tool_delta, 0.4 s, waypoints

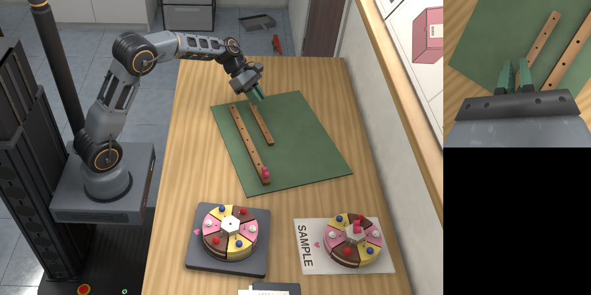R 121 920 1122, 57 71 -41, -59 0 -81, 12. Base. Camera 1002, 0 72 70, 100 0 0

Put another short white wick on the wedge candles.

R482500518 B500500500
